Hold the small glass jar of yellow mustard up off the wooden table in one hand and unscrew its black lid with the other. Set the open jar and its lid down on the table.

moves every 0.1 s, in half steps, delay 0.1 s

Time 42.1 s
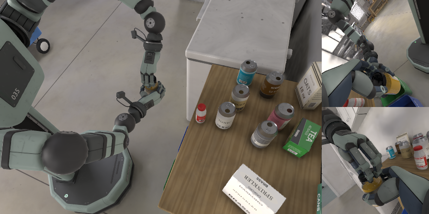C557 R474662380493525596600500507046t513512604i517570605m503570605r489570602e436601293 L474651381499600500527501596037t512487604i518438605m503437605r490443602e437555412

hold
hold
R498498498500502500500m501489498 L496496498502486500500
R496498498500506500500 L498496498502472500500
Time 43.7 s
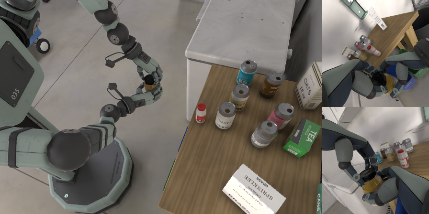C557 R474662381526527593596499473046t513511605i518569605m504569605r489569602e436606296 L474651380498600501409498541037t513487604i517438605m503437605r490444601e424539398

R496498498502520500500 L502496500502424498500e487506449
R496498500500518500500 L500496502502424498500e501510476
R496496502500518498500 L500496504502424498500e509516481
R496498502500518498500t501535489i499481497r501495499 L502496504502424500500e517522481
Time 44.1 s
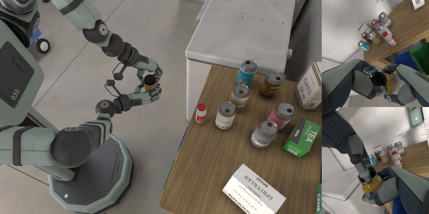C557 R474662380540527588591500458046t513511605i518569605m504569605r489569602e436609299 L475650380497600500402498480037t513487604i517438605m503437605r490444601e421539386

R496498502500518500500 L500498504502426500500t501466489i500519494m501511497r500505499e519526479
R496498502500518500500 L500496502504426500500e525532485
R496498502500518500500 L498496502504426500500
R496498502500518500500 L498496502502426498500e527538488
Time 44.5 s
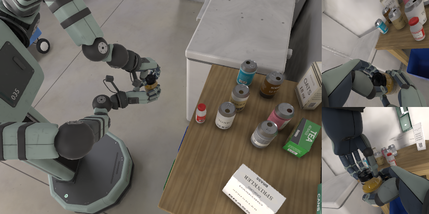C557 R474662380552527581584499446045t513511605i518569605m503569605r490569602e435611304 L475650380497600501428498431037t512487604i518439605m504437605r490443601e425544382

R496498502500518498500 L498496502502428498500e532542494
R496498504500518498500 L498496504502426500500
R496498504500518500500 L498496504502426500500
R496498502502516500500 L498498502502430500500t503466490r501507498
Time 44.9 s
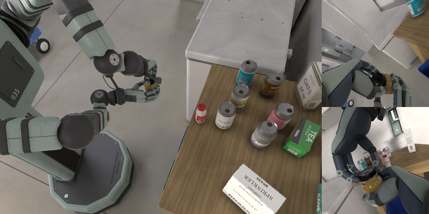C557 R474662380561527574577499437045t512511604i518569605m503570605r490569602e434612310 L475650381497600500469499405037t512487604i518439605m504437605r489443601e431553380

R496496500502514498500 L496498500500442500500
R496496500500510500500 L496498500500456500500
R494496502500506500500 L498492502502476500500
L498486500
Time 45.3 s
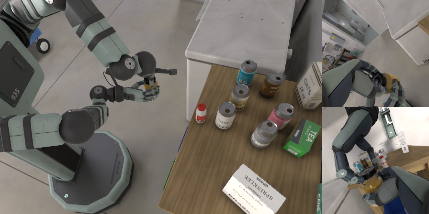C557 R474662381569527567570499429045t512511604i518569605m503570605r489569602e433613314 L475650382497600499515500401037t512488604i518439605m504437605r490444601e434560377

L498488500500500500500
hold
hold
hold
hold
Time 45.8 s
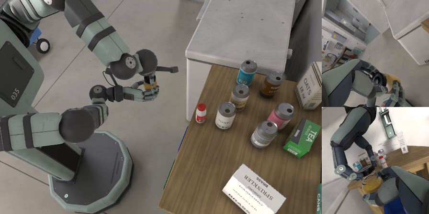C557 R474662381569527567569499428045t512511604i518569605m503570605r489570602e433613315 L476648382497600500516500401037t513488605i518439605m504437605r490444601e434560376

hold
L496500502
hold
hold
L498498500
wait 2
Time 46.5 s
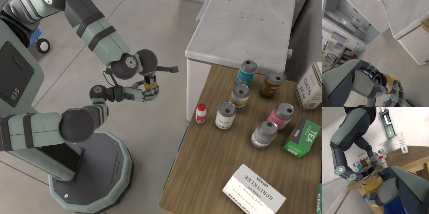C557 R474662381569527567569499428045t512511604i518569605m503570605r489570602e433613315 L476648382497600500516500401037t513488605i518439605m504437605r490444601e434560376

R498500500 L496494500
R498504500 L496488500
R496508498t504534489m500489498 L498482500
R498508496 L502478500500502500500
R513504479500498500500 L520482501500518498500
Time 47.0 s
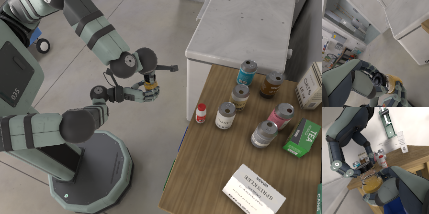C557 R474664381569527567569499428045t512511604i518569605m503570605r489570602e432614315 L476646382497600500516500401037t513488605i518439605m504437605r490444601e433559376

R529498458500496500500 L540492500500534498500
R542496438500496500500 L556508497500548500500
R548496429500494500500 L564522498498556500500
R552494427500494500500e499506408 L566528500498560498500
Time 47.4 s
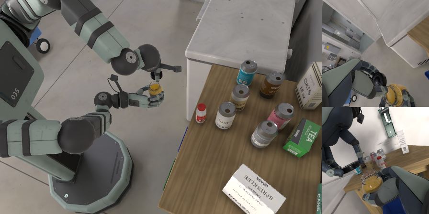C557 R480664373568527568571499430045t513511604i518569605m503570605r489569602e434614306 L484645382497600500493500400037t513488605i518439605m504437605r490444601e432559375

R552494427500494500500e493508407 L566528502498562498500
R550496427500494500500e489502413 L562528502498560498500
R550494425500494500500e487494419 L560528504498560498500
R552494425500494500500 L562528502498562498500
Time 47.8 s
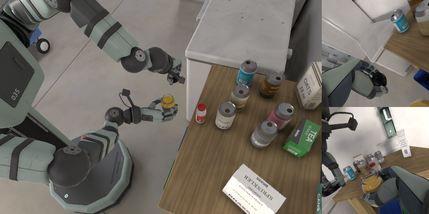C557 R492664357565527571574500433045t513511604i518569605m503570605r489569602e433614287 L499652382498600501450499414037t513488605i518439605m504437605r490444601e435562377

R552496427500494500500 L562528502498562498500
R552494427500494500500 L562528504498562498500
R552494427500494500500 L562528504498560498500
R552494427500494500500t502534489 L562528502498560500500t503465489m500510498r501506497
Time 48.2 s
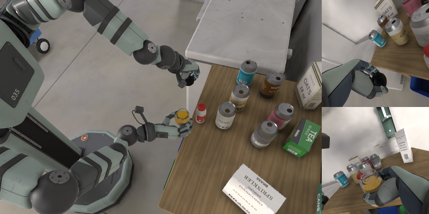C557 R503663340561527575577500437045t513511604i518569605m503570605r489569602e430611273 L513658382499600501416499446037t513488605i518439605m504437605r490444601e439565383

R550498429500494500500 L564530502498560500500
R546506433500496500500 L568536504498560498500
R539514444500496500500 L566542502498558498500
R526524465 L554548503498546500500
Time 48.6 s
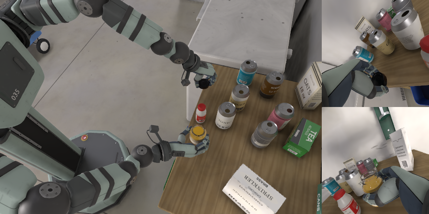C557 R515664325558526577580500440045t513511604i518569605m503570605r489569602e428610268 L528665382500600501401500488037t515488605i518439605m503438606r490445600e445577391

R511528483 L538550504498534500500
R500520496 L516540503498518498500
R496510500 L500524502t500465489r500504499
R496500500500500498500 L494508500
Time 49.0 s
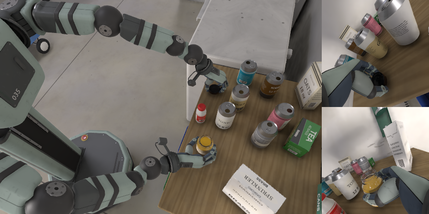C557 R519670320557526578581500441045t513511604i518569605m503570605r489569602e427614270 L538675383499600501401499514037t515488605i518439605m503438606r490445600e447598397

L494502500500500500500
hold
R498498502
hold
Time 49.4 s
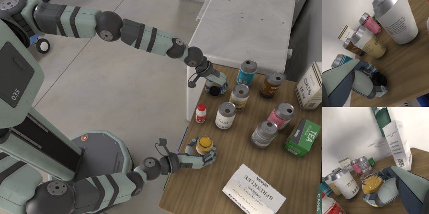C557 R519671320557526578581500441045t513511604i518569605m503570605r489569602e427615270 L538677382500600500401500515037t514488605i518439605m503438606r490445600e447602397

R498500502 L492500502
R498504502 L492506502
R496508502 L492508502
R498496500 L494496502
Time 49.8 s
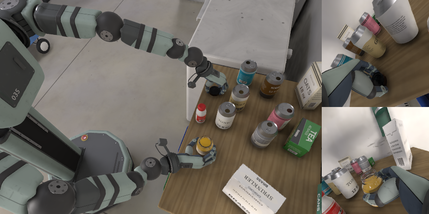C557 R519671320557526578581500441045t513511604i518569605m503570605r489569602e427616271 L538678382500600500401500515037t514488605i518439605m503438606r490445600e447602397

hold
hold
hold
hold
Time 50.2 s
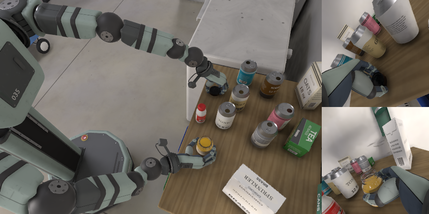C557 R519672320557526578581500441045t513511604i518569605m503570605r489569602e427616271 L538678382500600500401500515037t514488605i518439605m503438606r490445600e447603397

L492498502t500465489i499518495r501505498
hold
R496500502
R496506502
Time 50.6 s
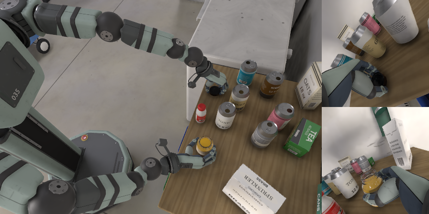C557 R519671320557526578581500441045t513511604i518569605m503570605r489569602e427616271 L538678382500600500401500515037t513488605i518439605m503438606r490444600e447602397

R498510500
R498508500
R496510500
R496514500t501534490
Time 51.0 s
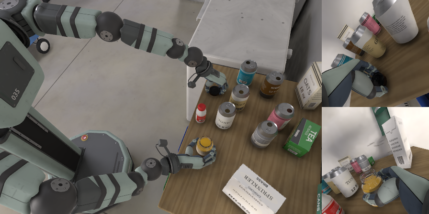C557 R519673320557526578581499441045t513511604i518569605m503569605r490569602e427617272 L538678382500600500401500515037t513488605i518439605m503438606r490444600e447602397

R498498498
R496496498
hold
hold
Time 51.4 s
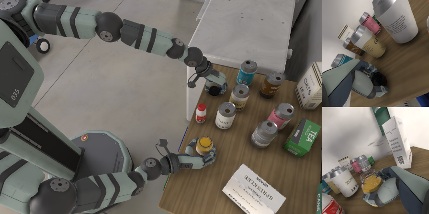C557 R519673320557526578581500441045t513511604i518569605m503569605r490569602e427617272 L538678382500600500401500515037t513488605i518439605m503438606r490444600e447602397

hold
hold
R498500498t499522496i500488499m501494500r500497500 Lt499478496i499511498m501506499r500503499
R498502498t500504500i500498500m500499500r500499500 Lt500496500i500502500m500501500r500501500
Rt500499500i500501500m500501500r500501500 Lt500501500i500499500m500499500r500499500
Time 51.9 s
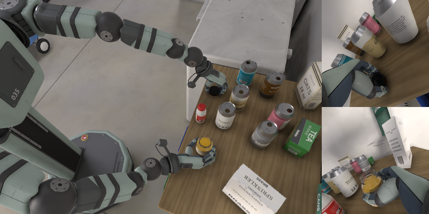C557 R519673320557526578581500441046t513510604i518569606m503570605r490569602e427617272 L538678382500600500401500515038t513489605i518439605m503438606r490444600e447602397

hold
Rt500501500i500501500m500501500r500502500 Lt500499500i500499500m500499500r500499500
R498498500t500501500i500501500m500501500 Lt500500499i500499500m500498500r500498500
Rt500498499i500504500m500504500r500504500 Lt500503499i500496500m500495500r500496500
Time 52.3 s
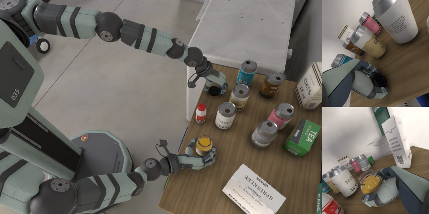C557 R519674320557526578581500441050t513507604i518570606m503571605r490571602e427617272 L538678382500600500401500515041t513491605i518437605m503437605r490443601e447602397

Rt500493499i500507500m500508500r500507500 Lt500505500i500491500m500491500r500489501
R492494492t499489500i499510500m500510500r500510500 L494488502t500506500i500486499m500487499r500487501
R483490481i499510500m500510500r500509500 L494472502500500498500t500506500i500484499m500485499r500485501
R468482462t500496500i500505499m500505500 L490444501498500494500t500505500i500491500m500491500r500489501
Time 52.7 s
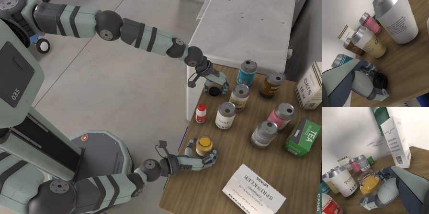C557 R518673318557526578581500441068t513499604i518579606m503580605r490579602e427617271 L538677382500600500401500515058t513496604i518426605m503425605r490431602e447601397

R457474445m500501500r500501500 L480424503499500488500i500498500m500498500r500493500
R455460439t500501500i500498500m500499500r500499500 L470418504497500478500m500502500
R457452445m500498500 L462426506496500472500i500502500
R466454458 L464442506496500474500
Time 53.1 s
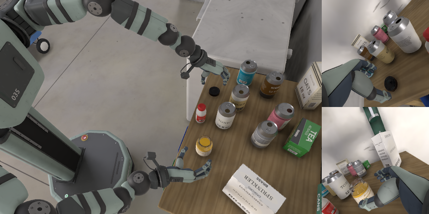C557 R511668309557526578581500441072t513497604i518582605m503583605r490582602e423610260 L535663383510599499402510515067t513500604i518421605m503420605r490422602e446579397

R478466473 L474464504497500480500
R489480485 L484482503499500488500t500499500
hold
R498498500 L498498502
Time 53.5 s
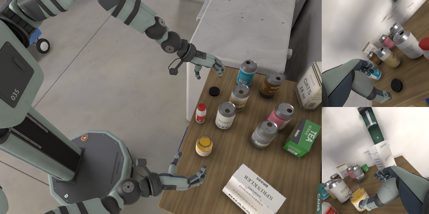C557 R505660301557526578581500441071t513498604i518581605m503581605r490582602e419603252 L530654383526596497405526515066t513500604i518422605m503421605r490422602e443566397

hold
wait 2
R498498502
R500498504
hold
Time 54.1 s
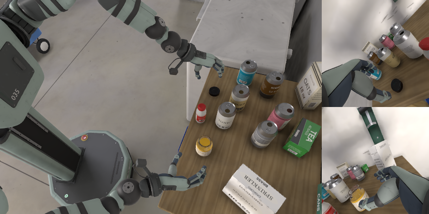C557 R505661301557526578581500441071t513498604i518581605m503581605r490582602e418603251 L530654383526597497405526515066t513500604i518422605m503421605r490422602e442566397

hold
hold
hold
hold
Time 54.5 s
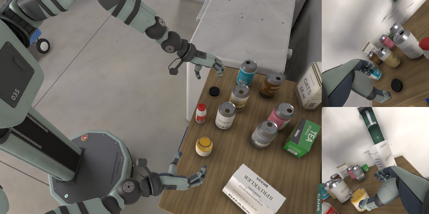C557 R506661302557526578581500441071t513498604i518581605m503581605r490582602e419603252 L530654383526597497405526515066t513500604i518422605m503421605r490422602e442566397

hold
hold
hold
hold
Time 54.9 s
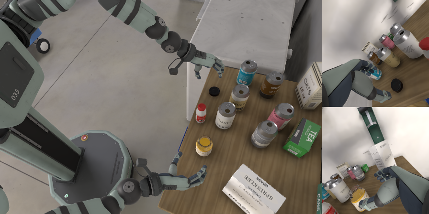C557 R506661302557526578581500441071t513498604i518581605m503581605r490582602e419603252 L530654383526597497405526515066t513500604i518422605m503421605r490422602e442566397

hold
hold
hold
hold
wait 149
done
